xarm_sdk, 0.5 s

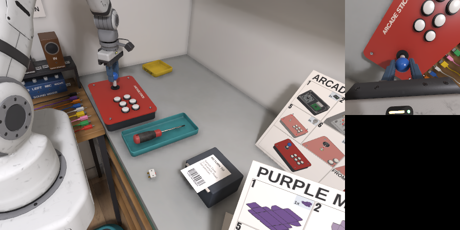R 369 445 102, 0 0 -100, -72 -70 0, 33. Base. Camera 184 -346 554, 40 66 -63, 88 -48 6
arm.set_servo_cartesian([369.4, 445.0, 102.0, -180.0, 0.3, -45.7])
arm.set_gripper_position(253)
base.move(0.0, 0.0, 0.0)

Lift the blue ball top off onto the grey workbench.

arm.set_servo_cartesian([369.4, 444.4, 101.9, -179.8, -0.6, 22.1])
arm.set_gripper_position(0)
base.move(-0.1, 0.0, 0.0)
